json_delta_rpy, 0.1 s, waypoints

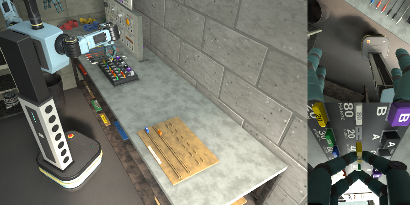R 483 -160 957, -19 -41 -89, 86 -51 5, 1, tips 18 -8 130, 19 10 130, -19 4 129, -19 -5 130. L 402 272 1261, 0 0 -100, 0 -100 0, 112, tips 19 66 131, 19 -66 131, -19 -66 131, -19 66 131. Base. Camera -776 -1250 1828, 68 39 -63, 50 -86 1

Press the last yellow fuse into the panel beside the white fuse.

{"right": {"position": {"x": 2.0, "y": 1.9, "z": -1.2}, "rotation": {"roll": 0.2, "pitch": -0.3, "yaw": 0.1}, "grip": 0.00, "thumb": {"thumb_x": 0.1, "thumb_y": 28.1, "thumb_z": -18.1}, "index": {"index_x": 1.0, "index_y": -41.9, "index_z": -36.9}, "middle": {"middle_x": 0.0, "middle_y": -39.3, "middle_z": -36.1}, "ring": {"ring_x": 0.0, "ring_y": 39.7, "ring_z": -36.2}}, "left": {"position": {"x": 0.1, "y": -1.0, "z": 0.2}}, "base": {"forward": 0.0, "left": 0.1, "turn_left": 0.0}}
